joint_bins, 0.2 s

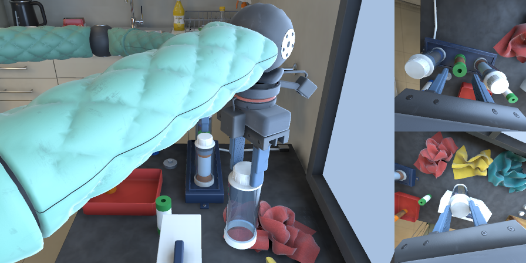R joints 102 43 -92 89 -82 96 -159, 863 -249 1104, -1 0 -100, 44 -90 0, 41. L joints 81 40 -78 93 84 -97 47, 848 193 963, 0 0 -100, -9 -100 0, 56. Torso joints 633. Camera 743 -679 1416, 8 87 -48, 100 -9 0

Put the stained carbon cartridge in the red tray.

128 128 128 128 128 128 128 71 127 128 128 128 127 129 128 129 128
